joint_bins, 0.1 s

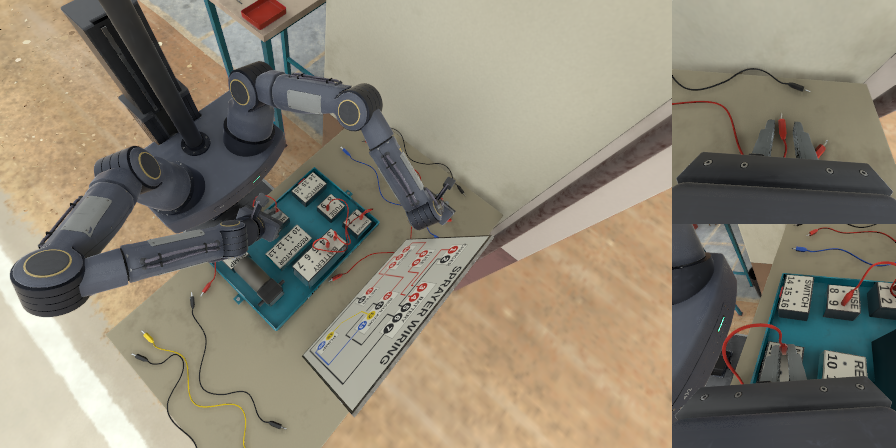R joints 31 50 54 122 -28 33 -67, 333 8 69, -19 66 -73, 96 27 0, 10. L joints 6 68 3 49 -74 76 -66, 654 408 34, 1 73 -69, 100 -1 0, 26. Torso joints 470. Base. Camera 689 -186 946, -22 31 -93, 73 68 5

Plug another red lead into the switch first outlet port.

128 128 128 128 128 128 128 0 128 128 128 128 128 128 128 61 128 128 128 128
